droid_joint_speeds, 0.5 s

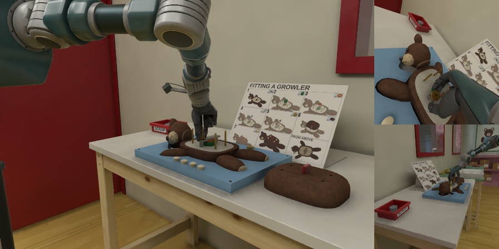R joints 66 86 -92 112 61 -33 26, 458 -347 71, -2 0 -100, 97 23 -2, 35, tips 15 21 125, 24 71 126, 6 72 125, -10 40 66, -22 39 59. Torso joints 753. Base. Camera -390 -808 308, 84 51 -20, 51 -86 -2

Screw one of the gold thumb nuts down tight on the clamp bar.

[0.18, -0.11, -0.12, -0.41, 1.62, -0.20, -2.34, 0.63, 0.000, 0.000, 0.000, 0.000, 0.000, 0.000, 0.000, 0.000, 0.000, 0.000, 0.000, 0.000, 0.000, 0.000, 0.000, 0.001, 0.000, 0.000, 0.000]
